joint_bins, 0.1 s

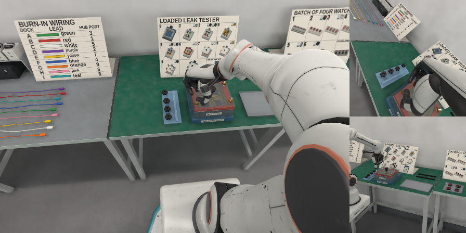R joints 13 -13 133 29 45 -82, 491 12 133, 0 1 -100, 87 49 1, 10, tips 24 44 155, 25 89 157, 9 62 105, -14 57 94, -30 55 84. Torso joints 416. Base. Head -6 54. Camera 13 149 673, 59 -6 -81, -10 -99 0

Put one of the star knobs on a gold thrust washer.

128 128 128 128 128 128 18 128 128 128 128 128 128 128 128 128 128 128 128 128 128 128 128 128 128 128 128 128
